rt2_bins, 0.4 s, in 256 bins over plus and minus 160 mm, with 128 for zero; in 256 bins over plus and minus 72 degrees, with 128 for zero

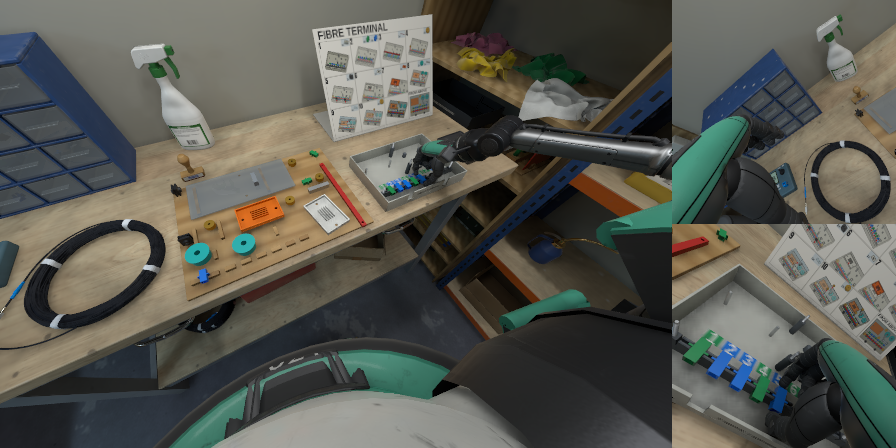R 470 -403 928, 4 3 -100, 99 15 4, 19, tips 15 23 124, 15 69 125, 7 44 66, -10 42 58, -22 41 53. L 361 378 1301, 0 -1 -100, -99 -16 0, 96, tips 15 12 123, 21 -106 124, 4 -106 125, -13 -107 122, -28 -104 102. Base. Head -18 52. Camera 94 -23 1365, 54 -19 -82, -30 -95 2

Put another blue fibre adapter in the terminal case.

0 126 128 130 128 128 128 200 128 127 128 128 130 128 128 127 131 128 128 132 128 127 131 128 128 128 128 128 128 0 128 128 128 128 128 128 128 128 128 128 128 128 128 128 128 128 128 128 128 128
